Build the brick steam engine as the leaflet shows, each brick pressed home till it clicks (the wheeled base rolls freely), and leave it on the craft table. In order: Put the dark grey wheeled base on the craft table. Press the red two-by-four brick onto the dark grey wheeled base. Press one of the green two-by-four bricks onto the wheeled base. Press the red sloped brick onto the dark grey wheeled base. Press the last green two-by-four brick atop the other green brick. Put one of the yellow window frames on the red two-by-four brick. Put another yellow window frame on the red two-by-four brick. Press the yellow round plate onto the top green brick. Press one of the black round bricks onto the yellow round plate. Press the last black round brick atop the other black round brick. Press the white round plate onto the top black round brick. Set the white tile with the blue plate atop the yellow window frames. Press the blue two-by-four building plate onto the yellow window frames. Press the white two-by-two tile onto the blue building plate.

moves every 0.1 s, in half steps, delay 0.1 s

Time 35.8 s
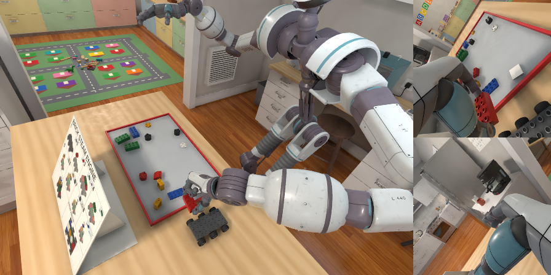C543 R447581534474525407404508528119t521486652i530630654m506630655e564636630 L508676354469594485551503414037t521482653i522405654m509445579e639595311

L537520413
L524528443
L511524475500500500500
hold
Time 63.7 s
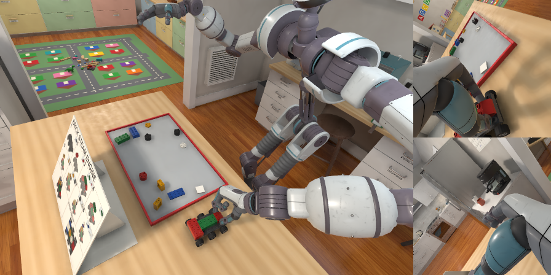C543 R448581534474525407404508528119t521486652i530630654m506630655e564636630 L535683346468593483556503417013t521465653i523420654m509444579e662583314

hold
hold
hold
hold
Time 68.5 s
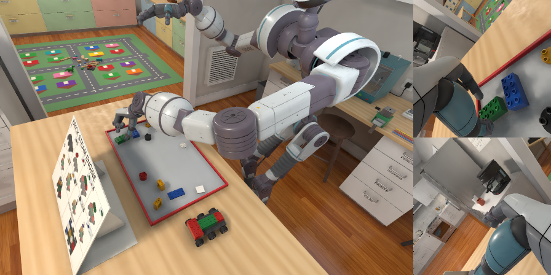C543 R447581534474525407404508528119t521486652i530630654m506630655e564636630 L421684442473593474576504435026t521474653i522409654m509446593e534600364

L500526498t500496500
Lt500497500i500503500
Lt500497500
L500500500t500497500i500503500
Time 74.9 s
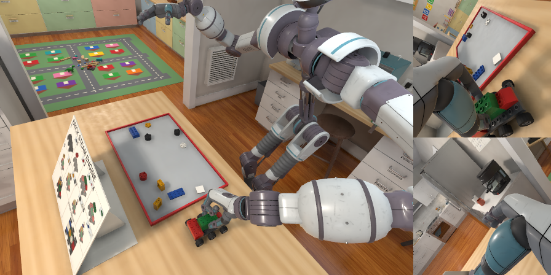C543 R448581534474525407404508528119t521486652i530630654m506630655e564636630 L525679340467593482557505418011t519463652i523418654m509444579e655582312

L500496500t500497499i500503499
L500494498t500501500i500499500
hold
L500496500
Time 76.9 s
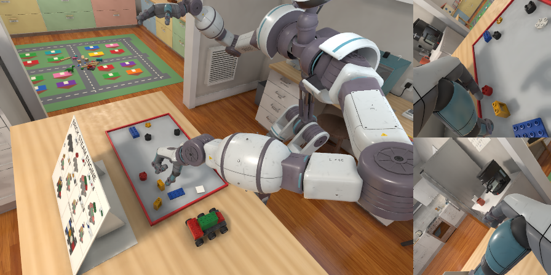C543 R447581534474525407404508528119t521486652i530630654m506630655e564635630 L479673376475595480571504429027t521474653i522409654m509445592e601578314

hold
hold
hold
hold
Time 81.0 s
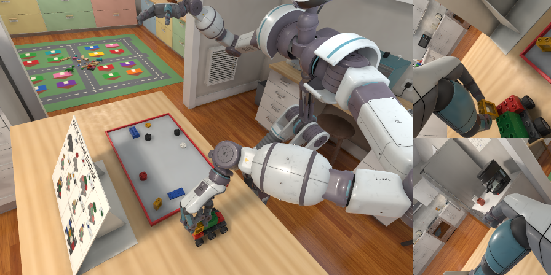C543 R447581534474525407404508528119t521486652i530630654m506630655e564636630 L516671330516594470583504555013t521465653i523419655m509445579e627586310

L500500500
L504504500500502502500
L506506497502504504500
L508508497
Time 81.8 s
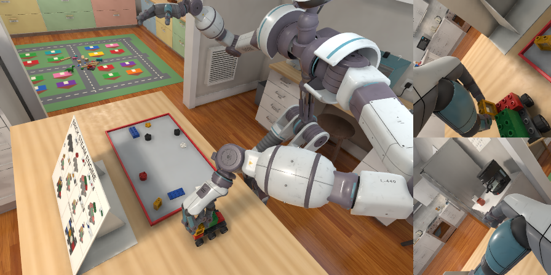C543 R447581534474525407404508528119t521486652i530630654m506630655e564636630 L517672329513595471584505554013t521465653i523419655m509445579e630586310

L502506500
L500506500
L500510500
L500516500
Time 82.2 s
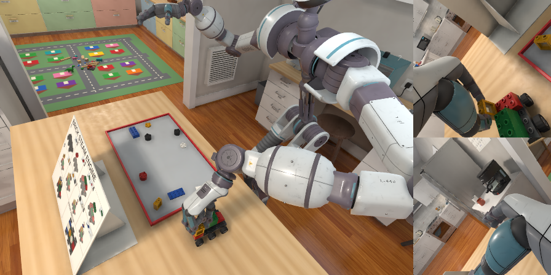C543 R447581534474525407404508528119t521486652i530630654m506630655e564636630 L517673329513595470584505554013t521465653i523419655m509445579e630586310

L502520500500500500500
hold
hold
hold
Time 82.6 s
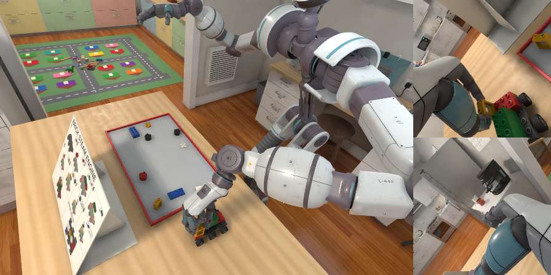C543 R447582534474525407404508528119t521486652i530630654m506630655e564636630 L517674329513595470584506554012t520464653i523419655m509445579e630587310

L500512498500500500500
hold
hold
hold
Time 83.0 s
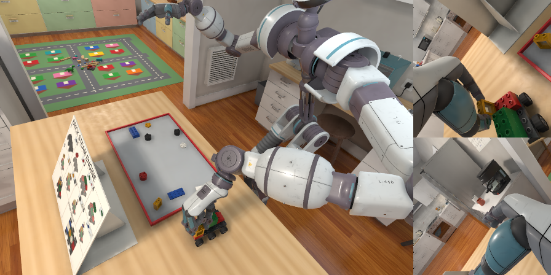C543 R447581534474525407404508528119t521486652i530630654m506630655e564636630 L517674329512595470584506554012t520464653i523419655m509445579e630587310

hold
L500504500t502491498i502510498
L500500500t500499500i500501500
L500498500t500501500i500499500
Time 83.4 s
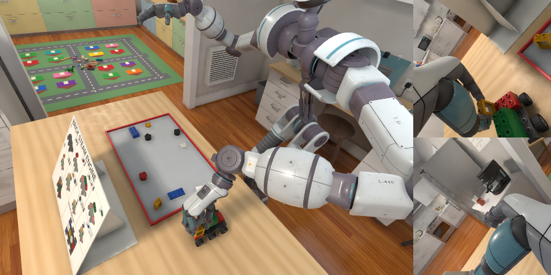C543 R447581534474525407404508528119t521486652i530630654m506630655e564636630 L517674329512595470584506554013t520464653i523418655m509445579e630587310

hold
Lt500501500i500500499
Li500499500
Lt500504500i499496500
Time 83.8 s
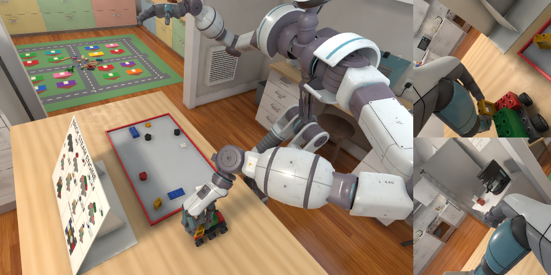C543 R447581534474525407404508528119t521486652i530630654m506630655e564636630 L517674329513595470584506554016t520467653i523416654m509445579e630587310

L500494500t501508500i499493500m500501506
L500476500m500502509
L494456503500498500500m500502509
L468454522500492500500t501501500i500499500m500500508
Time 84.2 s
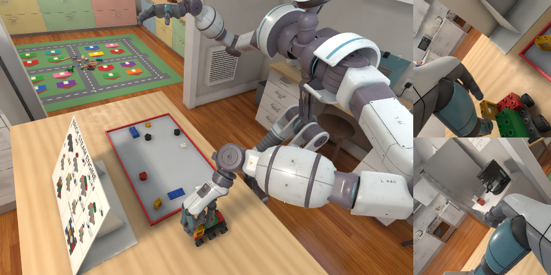C543 R447581534474525407404508528119t521486652i530630654m506630655e564636630 L517671329512595470584506554025t521474653i522410655m509447585e631587310

L437466545500482500500e400496505
L408484562500472498500m499499504
L395494570500462496500
L392504574500456496500
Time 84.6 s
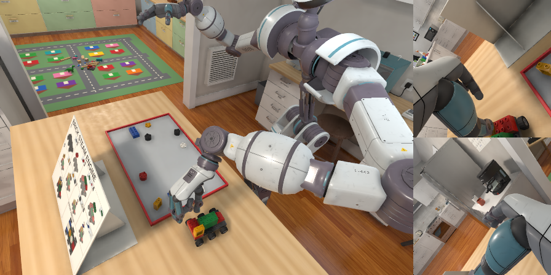C543 R448581534474525407404508528119t521486652i530630654m506630655e564636630 L504665338516595473576506565026t521474653i522409655m509446592e615586311

L394510574498454496500e318522562
L401526571498456498500e333528573
L411542564498460498500e357534574
L439560545500472498500e402542559
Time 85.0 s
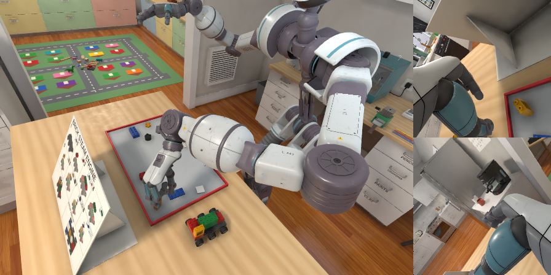C543 R447581534474525407404508528119t521486652i530630654m506630655e564635630 L484668352526594479552505585026t521474653i522409655m508446592e580590322

L462556524500484500500e446536538
L487536508e480520518
L498516502500498502500
hold
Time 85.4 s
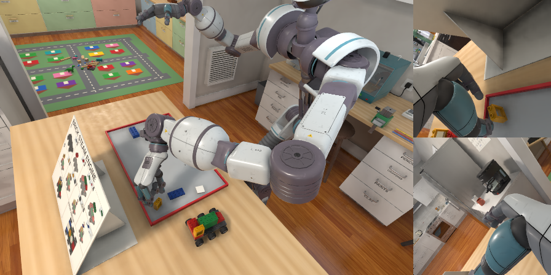C543 R447581534474525407404508528119t521486652i530630654m506630655e564635630 L477677357529594482543504590026t521474653i522409655m508446592e566597331

L502502500
L500500500
hold
hold
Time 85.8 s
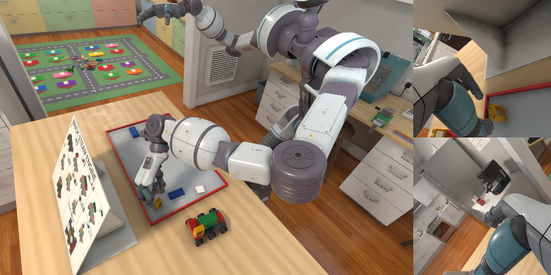C543 R447581534474525407404508528119t521486652i530630654m506630655e564635630 L477677357528594482543504590026t521474653i522409655m508446592e566597331

L502498500
hold
hold
hold
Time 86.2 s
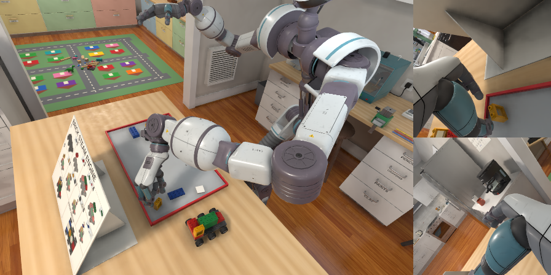C543 R447581534474525407404508528119t521486652i530630654m506630655e564635630 L477677357528594482543504590026t521474653i522409655m508446592e567597331

L500516500
L502530500t500499500i500501500
L502540502t500496500i500504500
L500534500
L500524500t500496500i500504500
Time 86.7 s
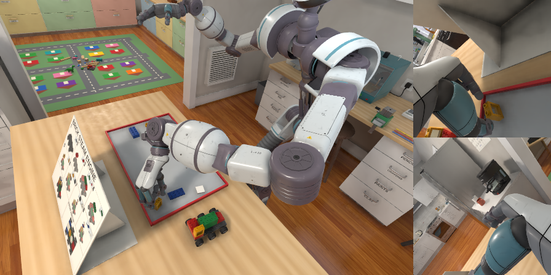C543 R447581534474525407404508528119t521486652i530630654m506630655e564635630 L477682357528594482543504590025t521473653i522410655m508446592e566600332

L500510500t500497500i500504500
Lt500497500i501504500
Lt500497500i501505500
Lt500497500i501504500
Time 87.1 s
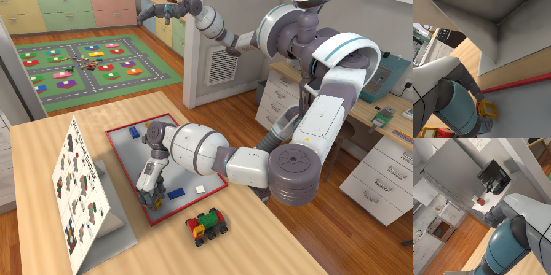C543 R447581534474525407404508528119t521486652i530630654m506630655e564635630 L477685357528594482543504590019t522469653i522414655m508446592e566601332

L500496500t500497500i500504500
L502474500t500501500i500501500
L508446497498506500500t500494499i500506499m500500499e510466485
L527420485498522500500t501488497i502513497m501500496e542448463
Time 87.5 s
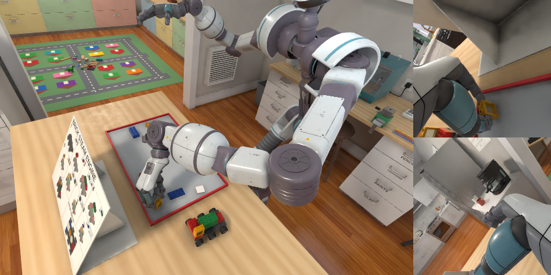C543 R447581534474525407404508528119t521486652i530630654m506630655e564636630 L477684357528594482543504590015t522467653i523417655m508446592e567601332

L553414472500536498500t501483495i502516495e582444443
L583432455500548500500t501484496m500500496e627450428
L603464446502552500500t501483496i502517495m500500496e659460426
L614492441502552500500m500500496e674474436
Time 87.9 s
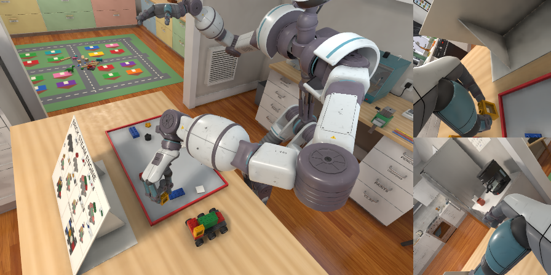C543 R447581534474525407404508528119t521486652i530630654m506630655e564636630 L486668352524594475561505579013t521466653i523419654m509446589e581590322

L606502444500546500500m500500496e674482451
L582522457500532500500m500500496e630494472
L551528472502516500500
L523524487502506498500m500500496
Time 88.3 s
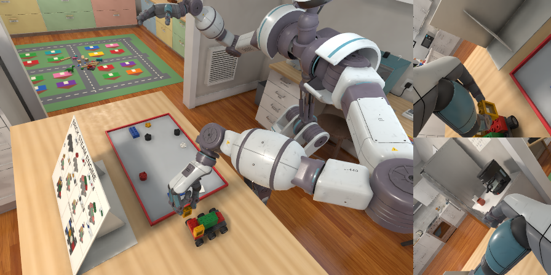C543 R448581534474525407404508528119t521486652i530630654m506630655e564636630 L507668341515594469583506556013t521465653i523419654m509446584e613587312

hold
hold
Lm500498498
hold
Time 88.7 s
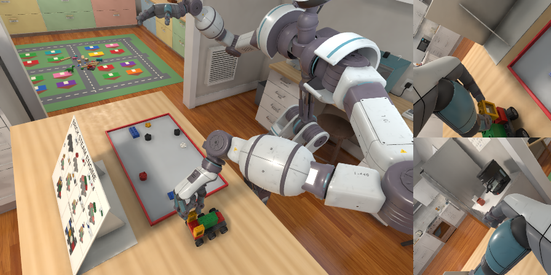C543 R447581534474525407404508528119t521486652i530630654m506630655e564636630 L509671340515594469584504554013t521465653i523419654m509446580e617587311

L502502500
L504506500504500502500
L504508500
L504506498
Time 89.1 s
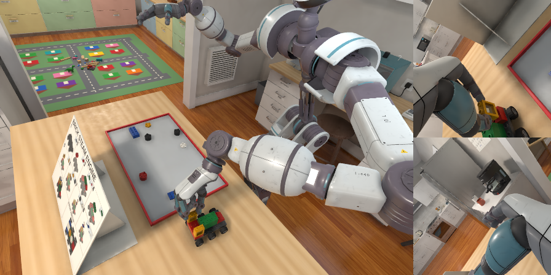C543 R447581534474525407404508528119t521486652i530630654m506630655e564635630 L510671340515594470584504554014t521465653i523419654m509444578e618587311

L504506498
L502506498
hold
L500504500
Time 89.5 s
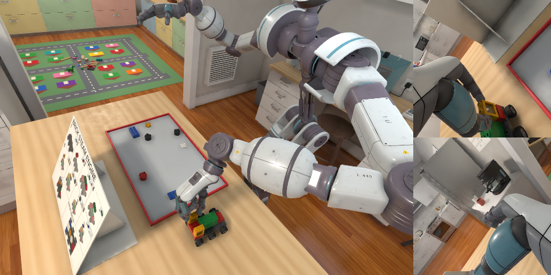C543 R447581534474525407404508528119t521486652i530630654m506630655e564635630 L511673339514595471584504554014t521465653i523419654m509444578e619587311

L502506500
L502508500
L500512500
L500516500
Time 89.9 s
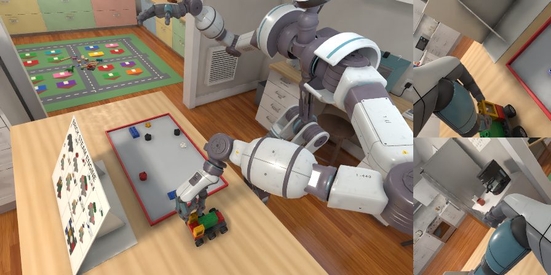C543 R447581534474525407404508528119t521486652i530630654m506630655e564635630 L511673340514595471584504554013t521465653i523419654m509444578e619588311

L500518500
hold
L502512500500502500500
hold
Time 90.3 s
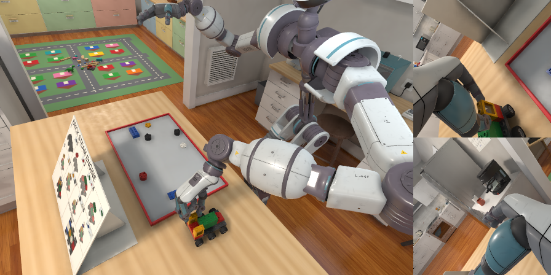C543 R448581534474525407404508528119t521486652i530630654m506630655e564635630 L510674340514595471584505554013t520465653i523419654m509444578e618588311

Lt504484496
hold
hold
L502506498t503486497i502514497
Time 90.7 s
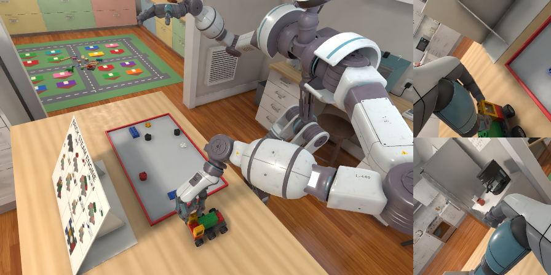C543 R447581534474525407404508528119t521486652i530630654m506630655e564636630 L510674340513595470584505553013t520465653i523419654m509444578e619588311

L502500498t501494499i501506499
Lt499500500i500500499
Lt499501500i500500499
L500500500i500499500
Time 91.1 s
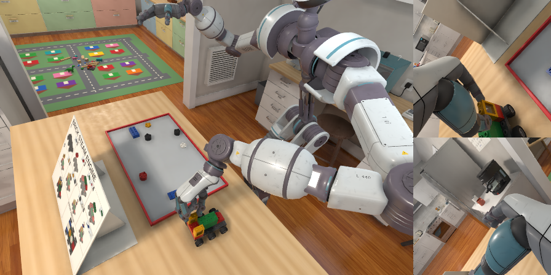C543 R447581534474525407404508528119t521486652i530630654m506630655e564636630 L510674340513595471585505553015t521466653i523418654m509444578e619588311

Lt500501500
Lt500502499i500498500
L500496500t500506500i499494500m500501503
L500476500t501507500i499493500m500502508
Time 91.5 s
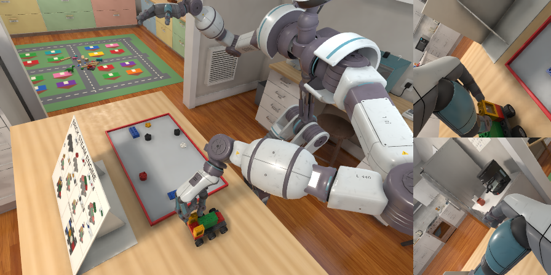C543 R447581534474525407404508528119t521486652i530630654m506630655e564635630 L511674340514595471584504553018t520468653i523416654m509444578e619588311

L500458500i499495500m500502509
L500464500m500501509
Lm500500507
hold
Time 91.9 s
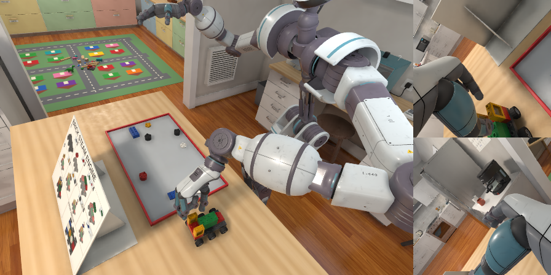C543 R447581534474525407404508528119t521486652i530630654m506630655e564635630 L511668340513595471584505553026t521474653i522410654m509446587e620587311

hold
Lm500499501
Lt500501501i500498501
Lt500509502i499488502
Lt500523502i499475501m500500501
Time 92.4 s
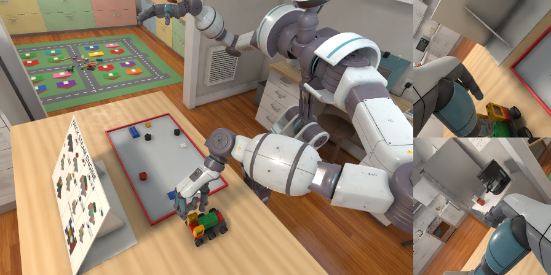C543 R447581534474525407404508528119t521486652i530630654m506630655e564635630 L511668340514595471584504553027t521475653i522409655m509446592e620587311

L500500500t501529500i500471499
Lt501529497i501473496
Lt501520497
Lt500511498
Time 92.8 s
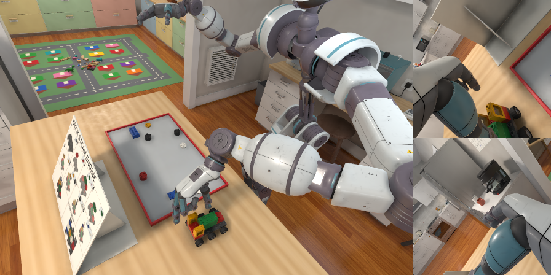C543 R447581534474525407404508528119t521486652i530630654m506630655e564635630 L511668340514595471584504553070t522503654i521379655m509446593e620587311

hold
hold
hold
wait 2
L487490528t500494501i500509502e470496503
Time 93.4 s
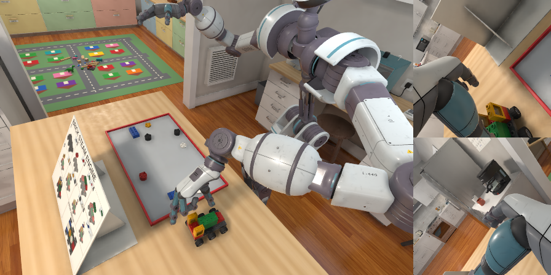C543 R447581534474525407404508528119t521486652i530630654m506630655e564635630 L511668340514595471584504553085t522514652i522371653m509446593e620586311

L470480560t500491501i500512502e440496507
L452482594502502502500t500488501i500514502e411500514
L442490613506504501500t500489500i500512500e396506522
L439498623508504501500t500489500i500511500e386512529
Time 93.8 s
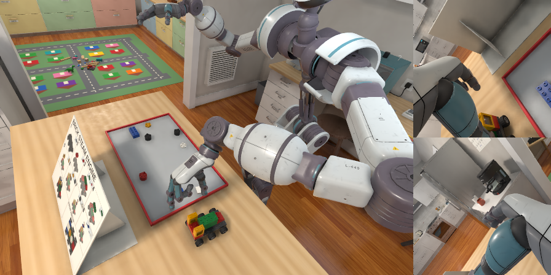C543 R447581534474525407404508528119t521486652i530630654m506630655e564635630 L504665352512595472585505553068t522503653i522384655m509446593e611586312

L439498623508504503500t499489500i499511498e385514535
L441500623508506503500t500490499i500511492e390516540
L441498623508506503500t500490495i501511487e392516544
L439498623509506505500t502489487i503510483e397516550
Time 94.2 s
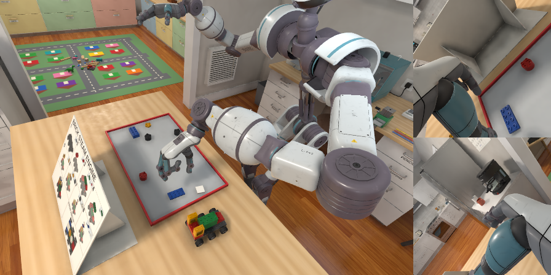C543 R447581534474525407404508528119t521486652i530630654m506630655e564635630 L491665377510597476587503550047t521490653i522400650m509446593e588589319

L441502623511506505500t503489482i503509488e400516555
L439500621511508505500t502493486i501503494e406516559
L441502621510508503500t501495491i501503498e408520562
L439500621511508505500t500495497e413520566
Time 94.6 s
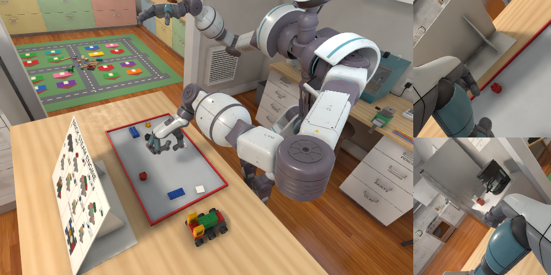C543 R447581534474525407404508528119t521486652i530630654m506630655e564635630 L480665399507598482588503547030t524478636i525410635m509446593e567592330

L441504621513506505500i500502500e417520572
L441506621513506505500e422522575
L439510621511508505500t500502501i500501500e424524579
L441518621510508503500t500497499i501505499m500500497e429528582
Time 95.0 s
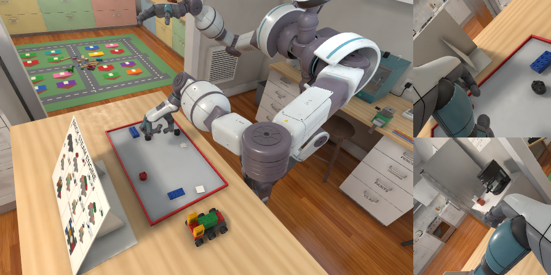C543 R447581534474525407404508528119t521486652i530630654m506630655e564635630 L466665427504599490590501543025t524473633i525411635m509446593e550596344

L441522621510506503500t500499500i500500499m499500500e433528586
L441530619511506505500i500499500e439530589
L444542615509506505500m500500502e446538591
L447562604508504503500e456546589
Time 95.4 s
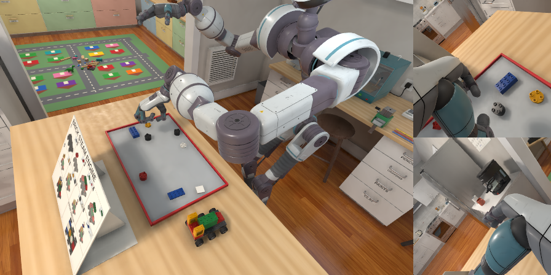C543 R447581534474525407404508528119t521486652i530630654m506630655e564635630 L454671451502600496592500538023t524472633i525412635m508446593e536601362

L454576592506504503500e467552582
L469584562504502504500e485550560
L483576532502502504500e496544535
L495548507
